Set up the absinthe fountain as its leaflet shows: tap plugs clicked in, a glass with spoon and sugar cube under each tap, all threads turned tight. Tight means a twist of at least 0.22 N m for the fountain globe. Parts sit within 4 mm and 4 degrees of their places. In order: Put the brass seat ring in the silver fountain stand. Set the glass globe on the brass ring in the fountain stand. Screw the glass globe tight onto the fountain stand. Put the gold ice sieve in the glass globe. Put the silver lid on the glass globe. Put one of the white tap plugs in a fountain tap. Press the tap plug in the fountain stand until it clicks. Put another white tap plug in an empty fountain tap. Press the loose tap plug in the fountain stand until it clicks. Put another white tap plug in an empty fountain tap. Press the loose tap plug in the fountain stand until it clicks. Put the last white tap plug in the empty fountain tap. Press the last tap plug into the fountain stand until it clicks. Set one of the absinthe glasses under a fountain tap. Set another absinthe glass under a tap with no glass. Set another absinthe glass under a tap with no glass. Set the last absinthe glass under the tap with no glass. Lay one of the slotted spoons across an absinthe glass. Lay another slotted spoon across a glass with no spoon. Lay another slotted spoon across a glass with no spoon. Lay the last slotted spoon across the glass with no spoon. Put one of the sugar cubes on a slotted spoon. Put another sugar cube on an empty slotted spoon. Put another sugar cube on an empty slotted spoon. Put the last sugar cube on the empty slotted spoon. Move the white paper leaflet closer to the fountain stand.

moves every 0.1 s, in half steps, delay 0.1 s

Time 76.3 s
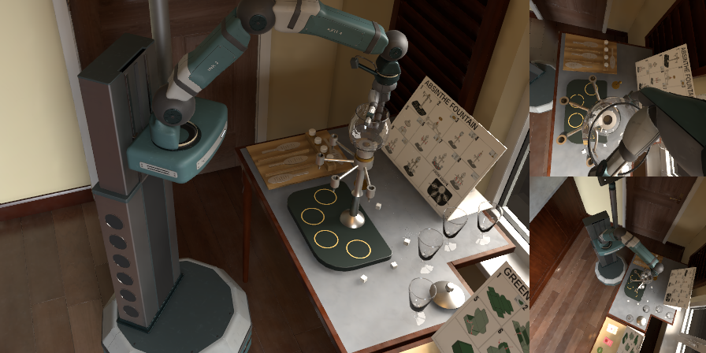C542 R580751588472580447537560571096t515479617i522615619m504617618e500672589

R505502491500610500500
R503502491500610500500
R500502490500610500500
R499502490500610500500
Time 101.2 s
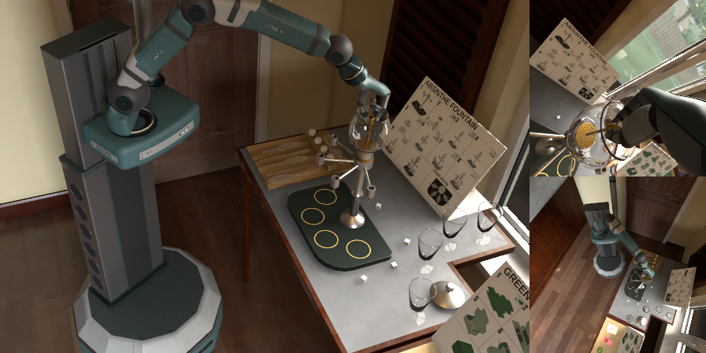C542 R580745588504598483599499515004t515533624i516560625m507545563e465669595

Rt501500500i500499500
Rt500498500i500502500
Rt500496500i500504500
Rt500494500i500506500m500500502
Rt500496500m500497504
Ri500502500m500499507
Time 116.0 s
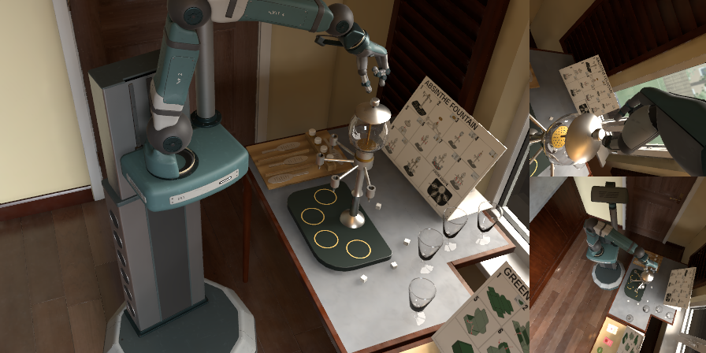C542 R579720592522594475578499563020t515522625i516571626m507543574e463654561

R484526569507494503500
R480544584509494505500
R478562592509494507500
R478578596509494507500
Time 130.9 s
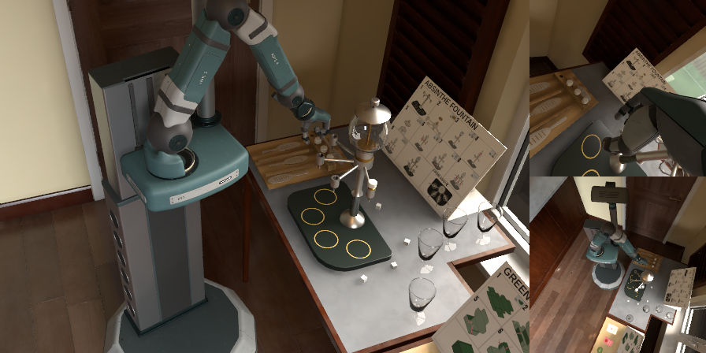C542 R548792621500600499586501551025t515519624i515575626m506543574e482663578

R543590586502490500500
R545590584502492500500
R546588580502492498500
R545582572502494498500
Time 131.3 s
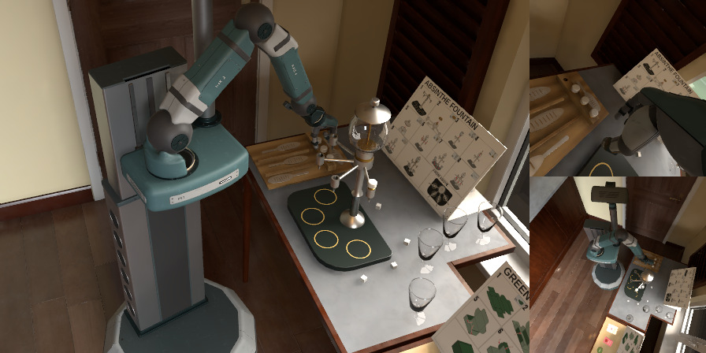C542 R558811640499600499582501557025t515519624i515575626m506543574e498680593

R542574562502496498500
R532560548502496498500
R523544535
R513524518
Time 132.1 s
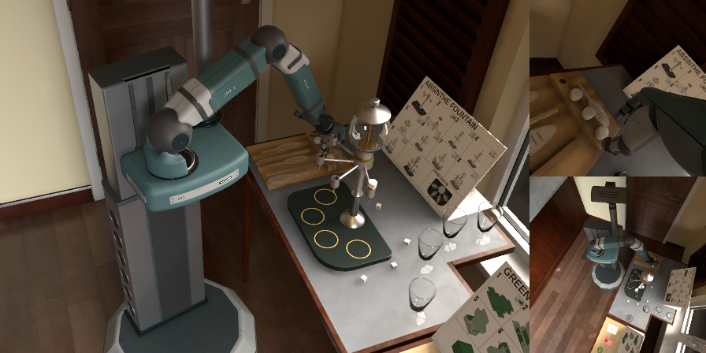C542 R567827653500600500580500560025t515519624i515575626m506543574e508701604

R500508500
R498518500
R498526500
R500528500
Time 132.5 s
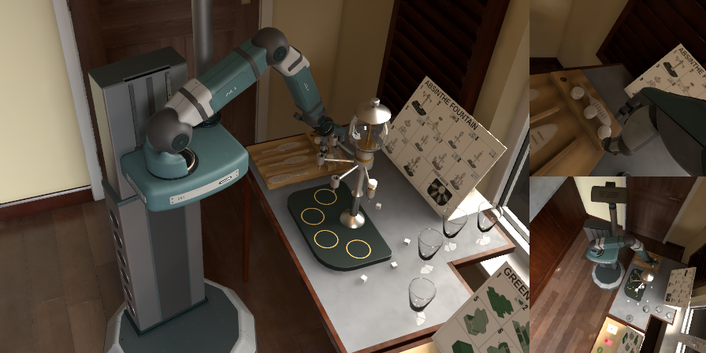C542 R567830654500600500580500560025t515519624i515575626m506543574e508702604

R500524500
R500520500
R500514500
R500510500
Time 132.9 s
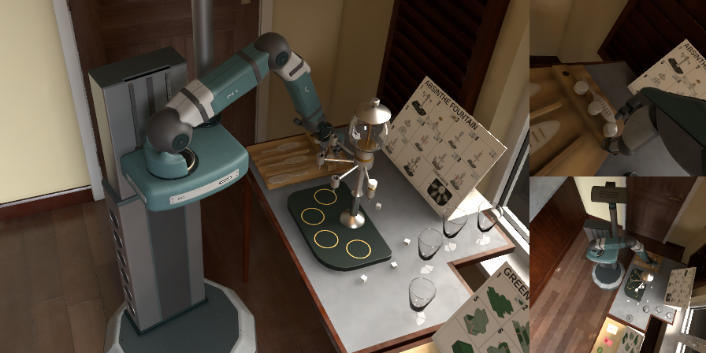C542 R567835654500600500580500560025t515519624i515575626m506543574e510707605

R500508500
R498506500500498500500
hold
R500502500500500500500
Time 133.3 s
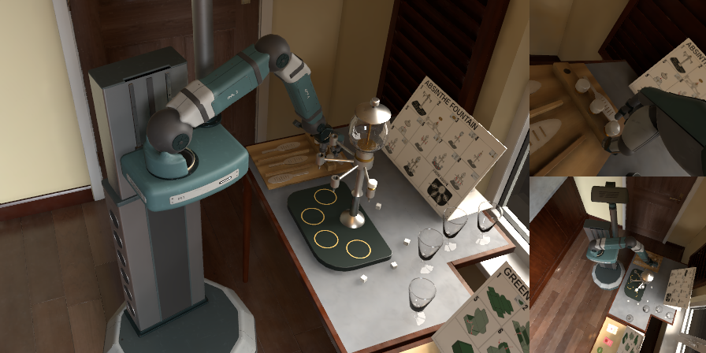C542 R567837654500600500579500561025t515519624i515575626m506543574e510708606

R500500498
hold
Rt500504500i500494499
hold
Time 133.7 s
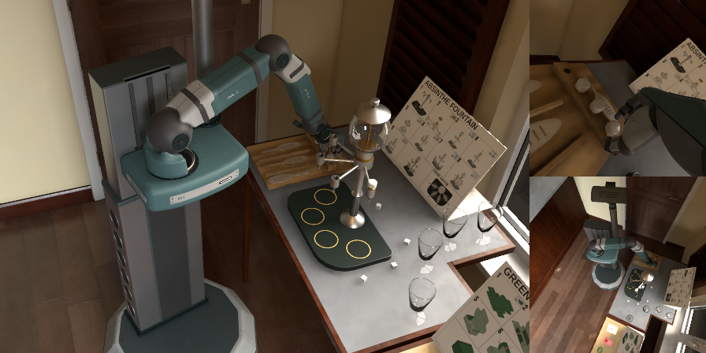C542 R567837654500600500580500561025t515519624i515575626m506543574e510708606

Rt500504500i500495500
R500500500t500504500i500496500
hold
Rt500504500i500495500
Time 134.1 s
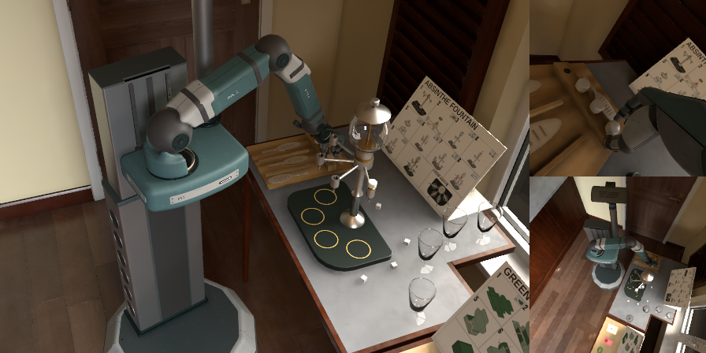C542 R567837654500600500580500561017t515524624i515568625m506543574e510708606

Rt500504500
Rt500504500i500496500
Rt500504500i500495500
Rt500502499i500497499
Rt501506498i501493498m500500498
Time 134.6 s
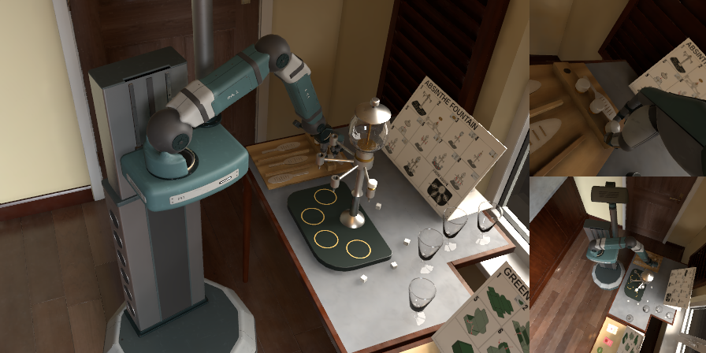C542 R567837654500600500580500561011t515528625i515564626m506543574e510708606

Rt501511497i502489496m500500497
R500496500t501513497i502488497m500500497
R500480500m500500497
R500460498m500500497
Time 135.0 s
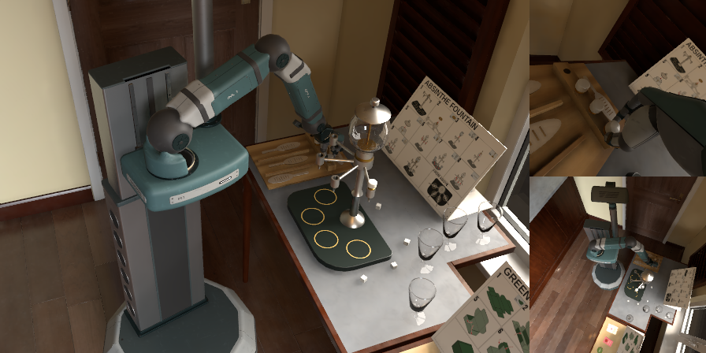C542 R567836654500600500580500561010t515529624i516563625m506543571e510708606

R499438494m500500497
R498420486500502500500m500500497
R496404472500504500500
R494392458500506500500i501488496m500500497
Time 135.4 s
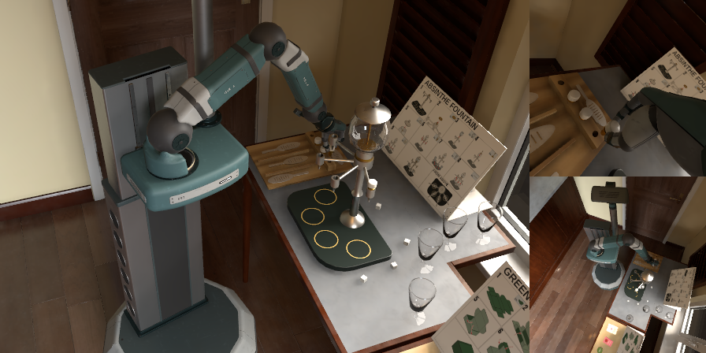C542 R566821651500600500580500560010t515529624i516563625m506543568e507698603

R492388447500508500500
R491386441500508500500i502488496m500500497
R489386439500508500500
R489386439500508500500
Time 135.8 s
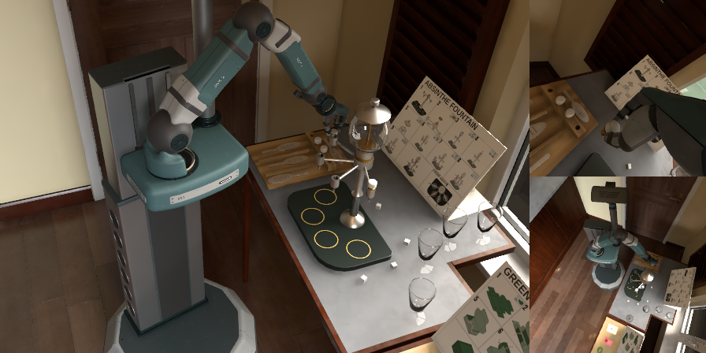C542 R565797640501600501583498555010t515529624i515563625m507544565e497678592

R488388437498510502500m500501499
R489396439498510502500
R491416441498510502500
R491436443498510502500
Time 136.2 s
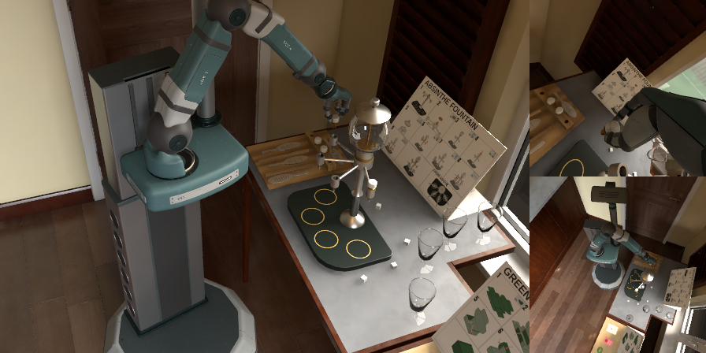C542 R562774627501600501587498549010t515529624i516563625m507544563e483663578

R494460446498508500500
R495478452498508500500
R497498454498508502500
R498508460498508502500
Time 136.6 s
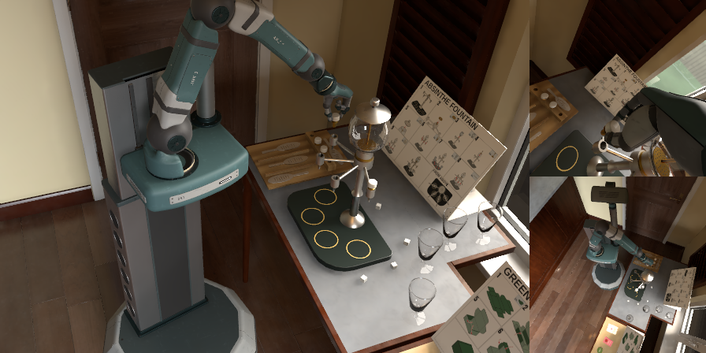C542 R560766616501600501590499543010t515529624i516563625m507544563e475658571

R500508474
R500502490500502500500
hold
hold
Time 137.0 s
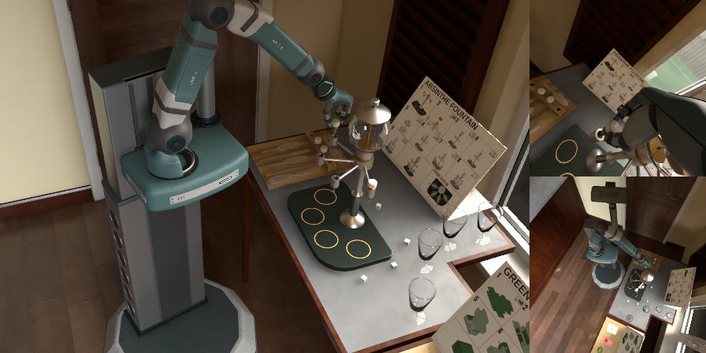C542 R560768612500600500591500541010t515529624i516563625m507544563e474658569

R502508498500498498500
R502518498
R502524500500498498500
R500524500
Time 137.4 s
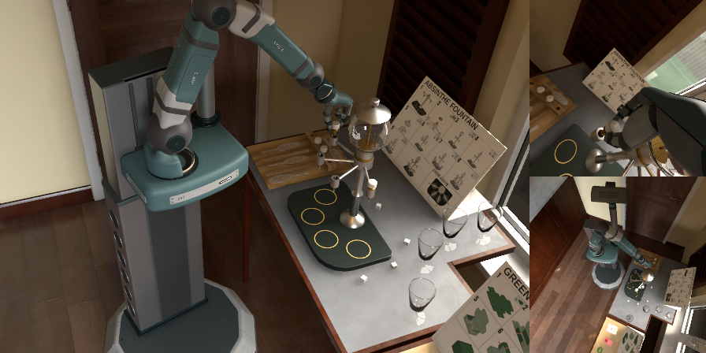C542 R561770612501600500591499541010t515529624i516563625m507544563e475658570

R498520500
R500516500
R500514500
R500510500
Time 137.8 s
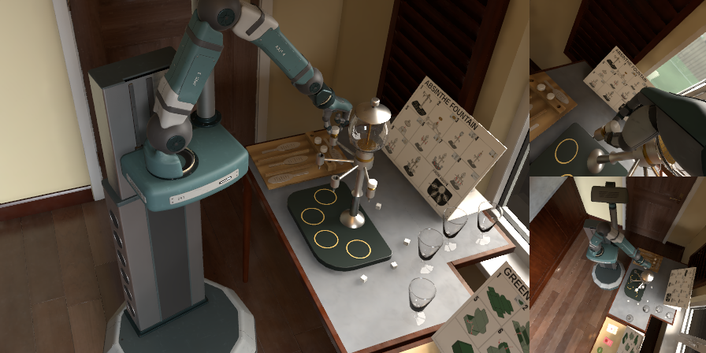C542 R561775612501600500591499542010t515529624i516563625m507544563e478659571

hold
hold
Rt502512497m500501499
hold
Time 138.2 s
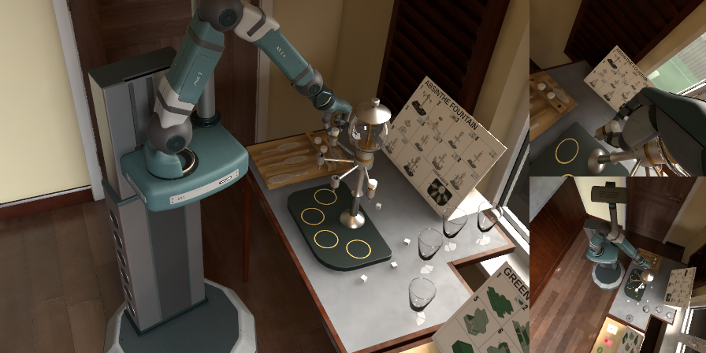C542 R561775612502600500591499542010t515528624i516563625m507544563e479660572

Rt502509498i501492498
Rt500503499i500497499m500499501
Rt500499500i500501500m500499501
Rt499497500i500503500
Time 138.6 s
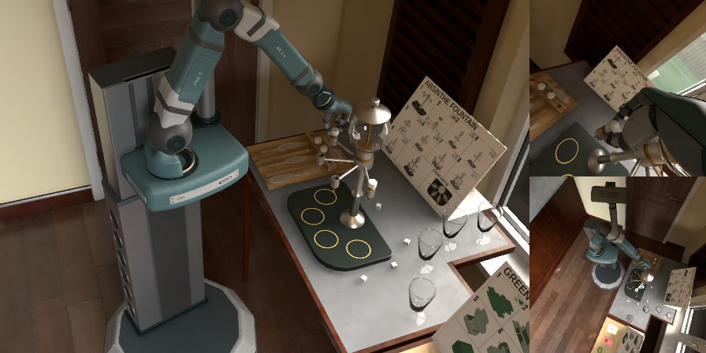C542 R561775612502600500591499542011t515528624i515563625m507545563e479660572

Rt500495500i501505500
Rt500493500i500508500m500500502
Rt500496500m500499507
Ri499503500m500499509
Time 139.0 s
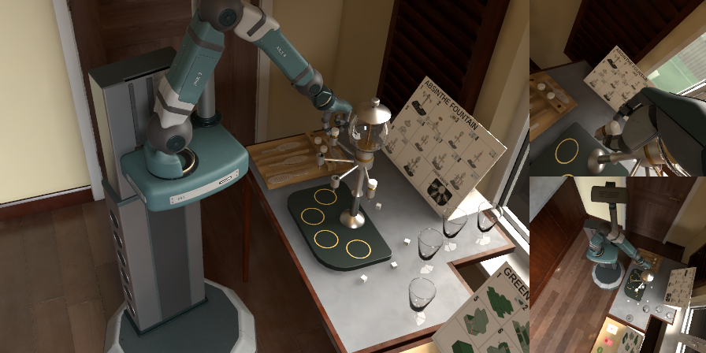C542 R561775612502600500591499542020t515522624i516570625m507544564e479660572

hold
R500492498m500500504
R500484498m500500502
R498480498
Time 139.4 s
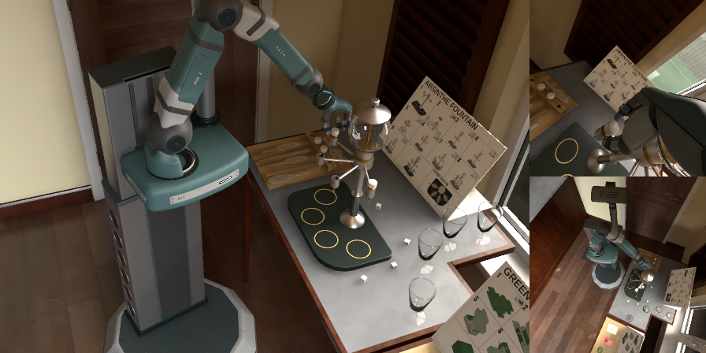C542 R561774612502600500591499542021t515521624i515572625m507543573e479660571

R493480497
R485484494
R478488491
R476498489
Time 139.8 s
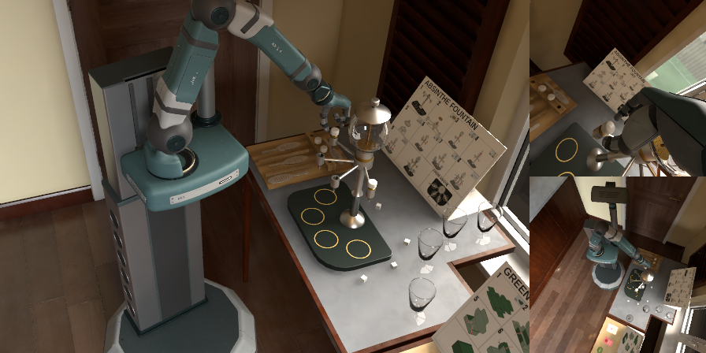C542 R558770611502600500591499542021t515521624i515572625m507543573e475658570

R480502491m500500501
R487508494
R495512497
R498516500
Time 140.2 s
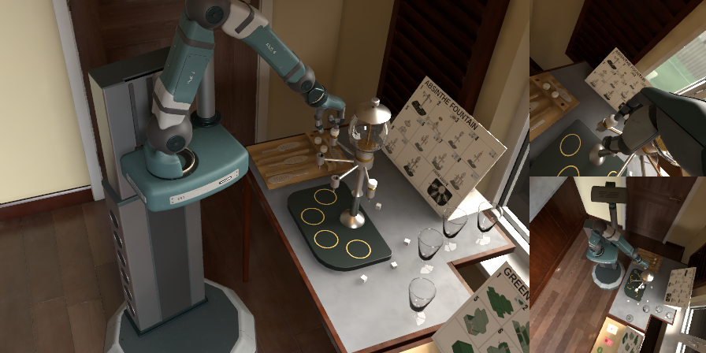C542 R555771609502600500591498542021t515521624i515572625m507543574e472657568

R498522500
R498530498i500501500
R497536496
R496536499i500503501
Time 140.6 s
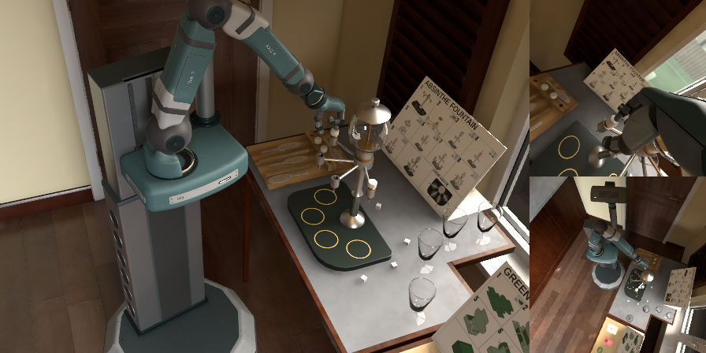C542 R555772610504600501591496541020t515521624i515569624m507543574e473657569

Ri500504502
Ri500505503
Ri501505503
R495530497t500498500i501508503
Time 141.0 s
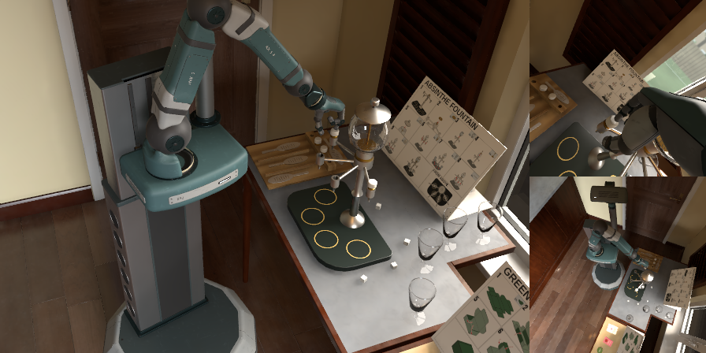C542 R555772610506600502591494541020t515521624i515569624m507543574e473657569

R495516497i501509503
R498496498i501510503
R500476502i501509502
R503460508i500505500
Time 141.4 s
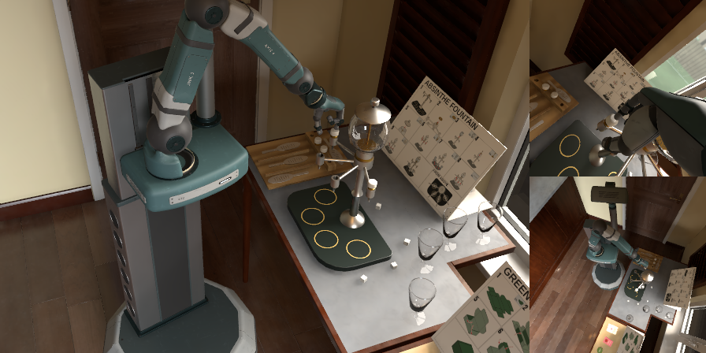C542 R555771609503600500591497542026t515519624i516577627m507543574e472657568

R500470516500496502500i499497499
R502492528500494502500i499495498
R508520541500492502500
R508544553500490500500
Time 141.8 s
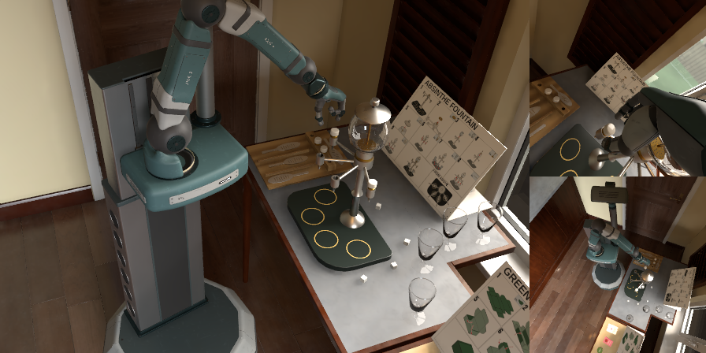C542 R555767614502600500590499544025t515519624i515575626m507543574e470656568

R508566564500488500500
R509584573500488500500
R510594581500486500500
R511598583500486500500
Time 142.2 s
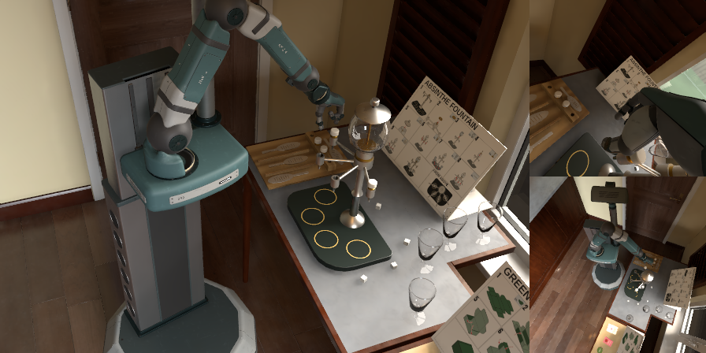C542 R558782628501600500585500552025t515519624i515574625m507543574e482663578

R509600584502488500500
R509600584502488500500
R509600584502488500500
R511598583502490500500
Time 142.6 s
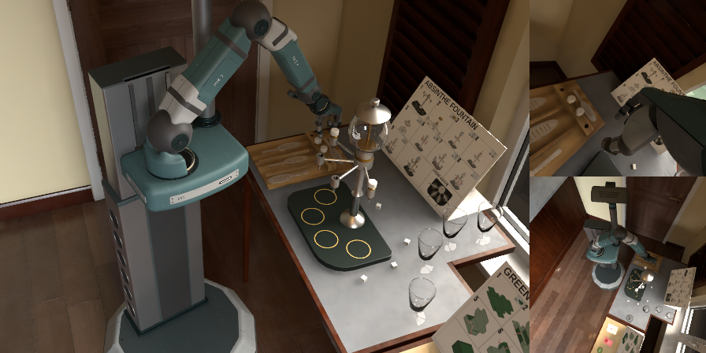C542 R560804646500600499580501560025t515519624i515574625m507543574e496678593

R510590577502490500500
R506580568502492498500
R504564554502494498500
R504546538502496500500
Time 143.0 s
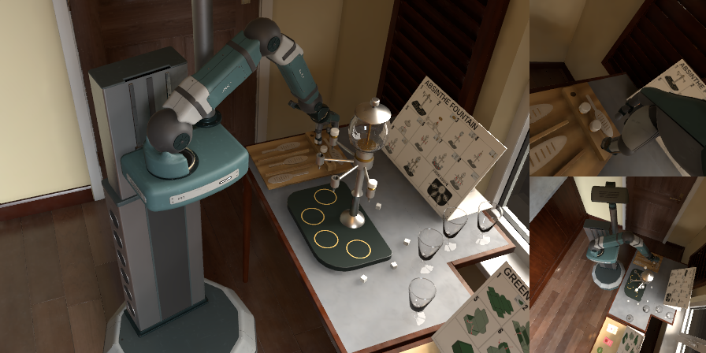C542 R562823661500600499576501565025t515519624i515574625m507543574e503696606

R501524522
hold
hold
hold
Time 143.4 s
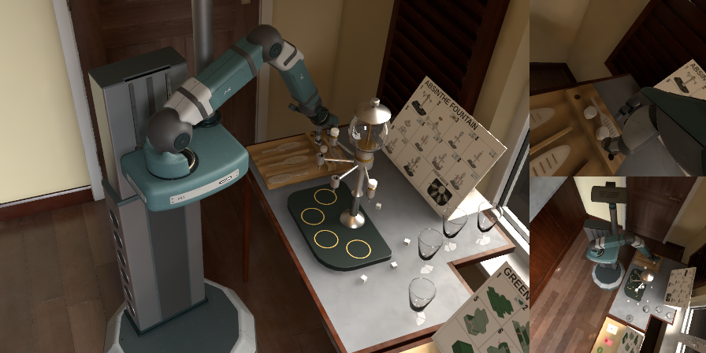C542 R562827665499600500575500566025t515519624i515574625m507543574e505703609

R500510500
R500518500
R500526500
R500528500
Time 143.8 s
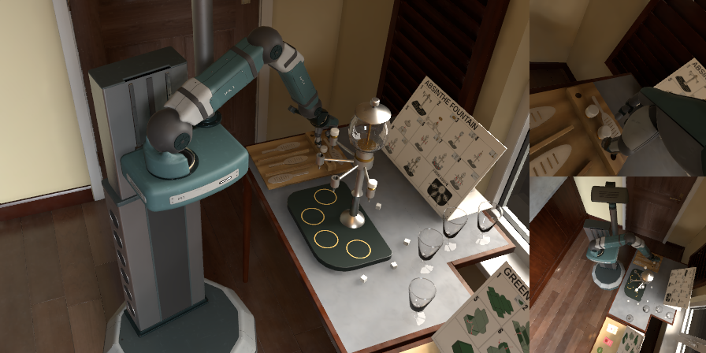C542 R562830665500600500575500566025t515519624i515574625m507543574e505705610

R500524500
R500518498
R500514498
R500512500
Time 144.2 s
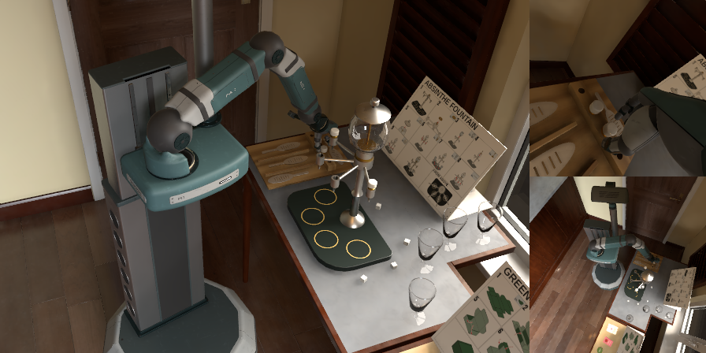C542 R562835665500600500575500566025t515519624i515574625m507543574e507709611

R500508500
R500506500
hold
hold
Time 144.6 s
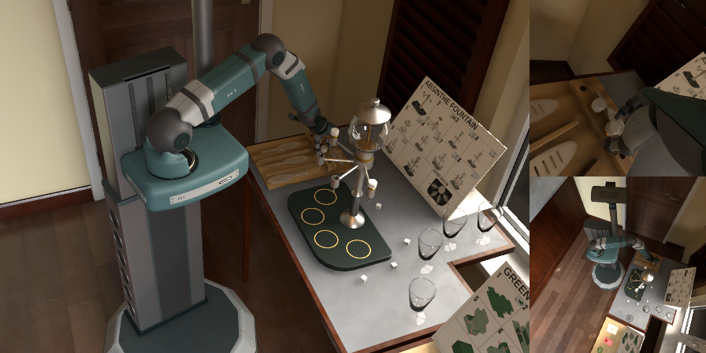C542 R562837665500600500575500566025t515519624i515574625m507543574e507710611

hold
Rt500504500i500496500
hold
Rt500504500i500496500
Rt500504500i500496500
Rt500504500i500496500
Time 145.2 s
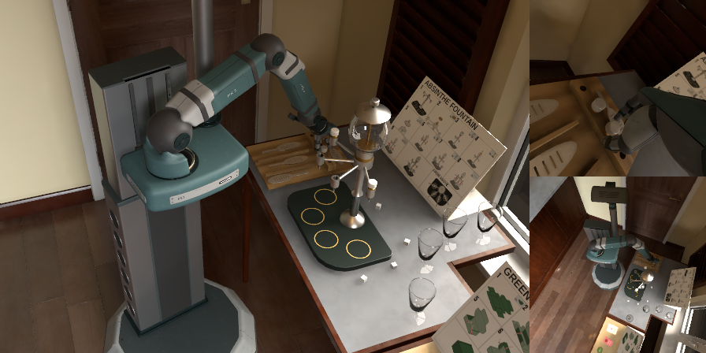C542 R562837665500600500575500566020t515522624i515571625m507543574e507711611

Rt500504500i500496500
Rt500504500i500496500
Rt500504500i500496500
Rt500504500i500496500
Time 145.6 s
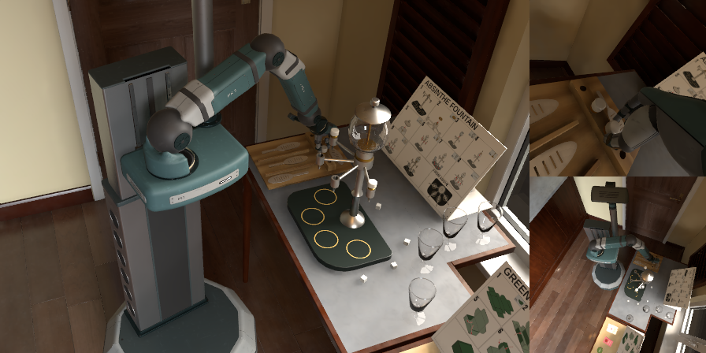C542 R562837665500600500575500566013t515527624i515566625m507543574e507711611

Rt500500499i499500500
Rt501505499i501496499m500500499
Rt501510497i502491497m500500497
Rt501513497i502487496
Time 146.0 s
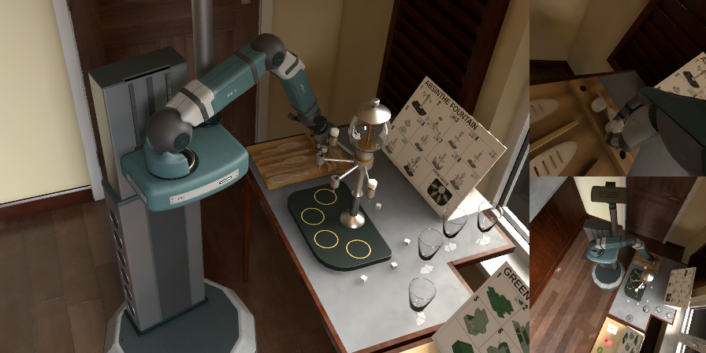C542 R562837665500600500575500566010t515529624i515565625m507543574e507711611

Rm500500497
R500488500m500500497
R500470500m500500497
R497454496m500500497
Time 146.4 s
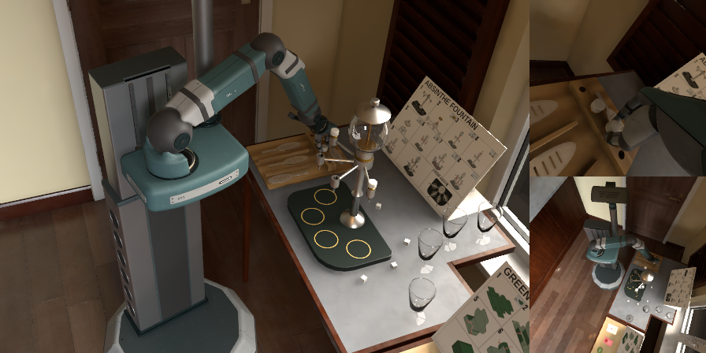C542 R562835665500600500575500566009t515529624i515564625m507543570e507710611

R495448491m500500497
R491440479500502500500
R484430460m500500497
R477420441500504500500
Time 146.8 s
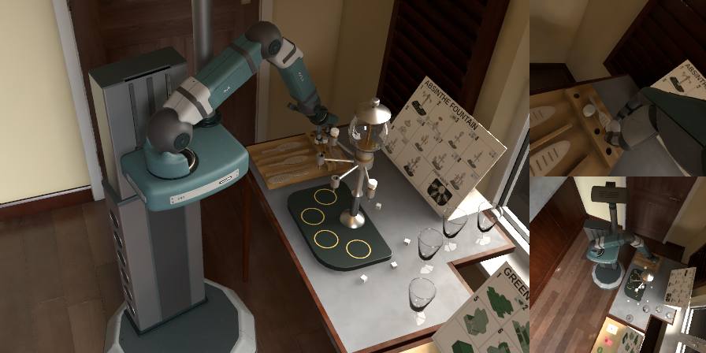C542 R561823662500600500575500566009t515530624i515564625m507543567e504700608

R471414426500508500500
R467412416500510502500m500501498
R466412410498510502500
R468414406498512500500
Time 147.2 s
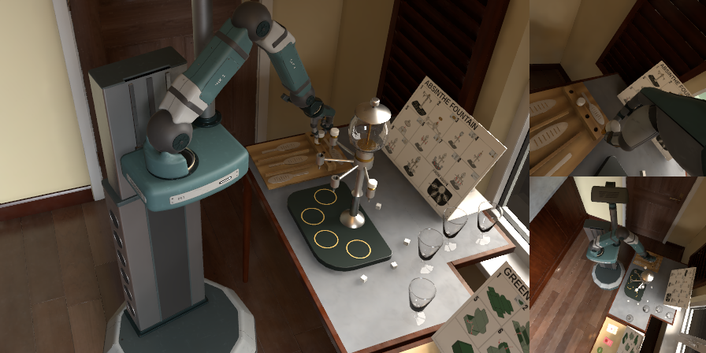C542 R554804646500600501579499561009t515530624i515564625m507544564e497681597

R467416404498512500500
R469418402498514502500
R473420401498516502500
R479418398498518502500
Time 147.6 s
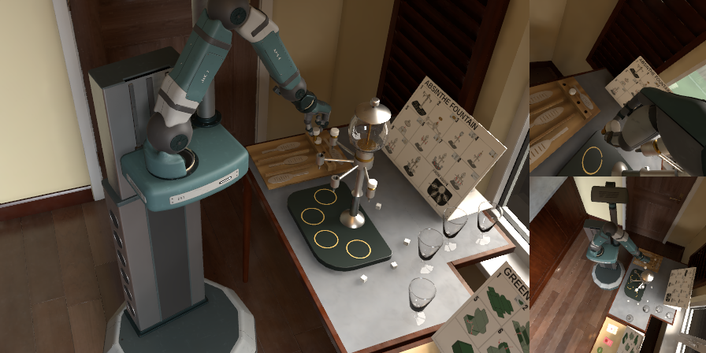C542 R548786625501600501585499553010t515530624i515564625m507544563e483664581

R480420396498520502500
R486426395498522500500
R494432394498524500500
R505444396498524500500
